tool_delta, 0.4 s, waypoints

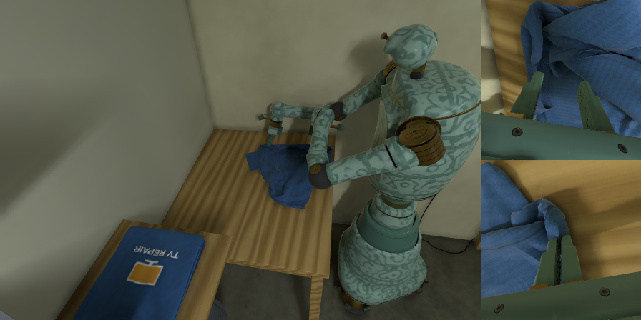R 37 1010 1308, -29 95 -6, 22 13 97, 4. L 253 879 1114, 0 92 40, -34 38 -86, 43. Base. Camera 1042, -8 64 76, 99 12 0

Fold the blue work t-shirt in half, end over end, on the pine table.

R500500500500500500496 L497500509499498468500 B500500500
